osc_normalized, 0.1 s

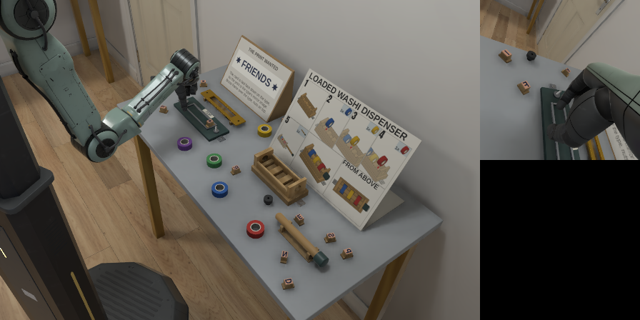R 568 -30 80, 1 0 -100, 85 53 1, 18, tips 19 30 149, 20 82 150, 8 52 90, -13 48 80. Base. Camera -468 -767 996, 65 32 -69, 45 -89 1

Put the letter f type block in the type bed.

[0.002, 0.088, 0.000, -0.011, -0.008, 0.242, 0.69, 0.000, 0.000, 0.000, 0.000, 0.000, 0.000, 0.000, 0.000, 0.000, 0.000, 0.000, 0.000, 0.000, 0.000, 0.000]
